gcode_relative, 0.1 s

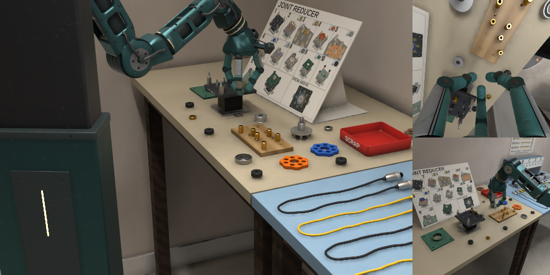R 378 -355 966, 1 0 -100, -40 92 -1, 21, tips 0 -19 153, 16 9 152, -16 9 152. Base. Camera -1222 -441 1477, 92 11 -38, 10 -99 -3

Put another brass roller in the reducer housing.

G91 G1 X-18.7 Y-0.4 Z-6.6 A0.2 B-0.1 C-2.5 S21.3
